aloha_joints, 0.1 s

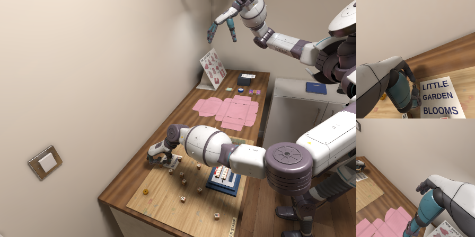R joints 115 60 -47 115 -101 107 -134, 620 -311 1375, 0 0 -100, 100 0 0, 119, tips 21 -14 152, 30 130 154, 6 130 155. L joints 101 41 -91 78 52 -55 55, 918 251 891, 0 0 -100, -100 -9 0, 10, tips 24 -37 133, 26 -80 135, 9 -55 92. Torso joints 475. Base. Camera 642 915 1644, 19 -81 -56, -98 -18 -8
[1.767, 0.717, -1.581, 1.366, 0.911, -0.959, 0.964, 0.09, 0.024, -0.037, 0.133, 0.026, -0.080, 0.135, 0.009, -0.055, 0.092, 2.001, 1.054, -0.817, 2.004, -1.769, 1.860, -2.336, 1.00, 0.021, -0.014, 0.152, 0.030, 0.130, 0.154, 0.006, 0.130, 0.155, 0.475, 0.000, 0.000, 0.000]

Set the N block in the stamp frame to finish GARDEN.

[1.767, 0.718, -1.581, 1.367, 0.911, -0.959, 0.965, 0.06, 0.024, -0.040, 0.133, 0.026, -0.077, 0.135, 0.009, -0.055, 0.092, 2.001, 1.054, -0.817, 2.004, -1.769, 1.860, -2.335, 1.00, 0.021, -0.014, 0.152, 0.030, 0.130, 0.154, 0.006, 0.130, 0.155, 0.475, 0.000, 0.000, 0.000]
